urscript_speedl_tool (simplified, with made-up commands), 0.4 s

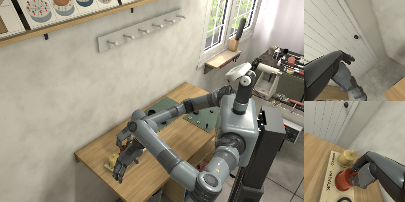R -147 1190 1116, 0 100 0, -91 0 -40, 11, tips 17 33 123, 25 61 125, 6 59 125, -14 43 56. L -96 939 747, 0 100 1, 74 -1 67, 96, tips 17 13 122, 29 -106 123, 6 -107 125, -18 -107 121. Camera 2169, 1 60 80, 100 -2 0

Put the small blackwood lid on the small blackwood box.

right: speedl(in_tool([-0.019, -0.020, -0.077, 0.00, 0.00, 0.00]), a=5)
right: rq_move(163)
right: set_thumb([0.000, -0.027, 0.000])
right: set_index([0.003, 0.024, 0.000])
right: set_middle([0.000, 0.029, 0.000])
right: set_ring([0.000, -0.003, 0.015])
left: speedl(in_tool([-0.001, -0.001, 0.000, 0.00, 0.00, 0.00]), a=5)
left: rq_move(0)
left: set_thumb([0.000, 0.000, 0.000])
left: set_index([0.000, 0.000, 0.000])
left: set_middle([0.000, 0.000, 0.000])
left: set_ring([0.000, 0.000, 0.000])
